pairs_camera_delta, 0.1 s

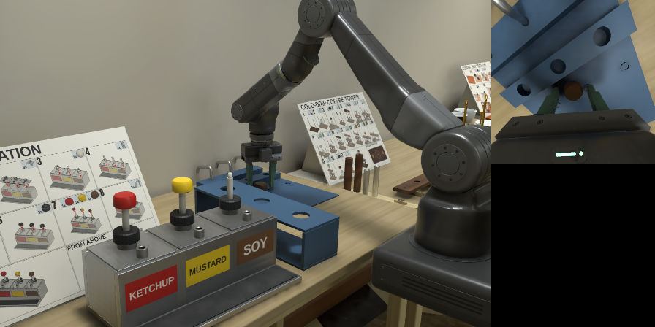R 44 59 1531, -1 96 28, 95 -7 30, 55. Base. Camera 503, 1 -96 -28

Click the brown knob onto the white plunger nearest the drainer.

position x=+0 y=+2 z=+1
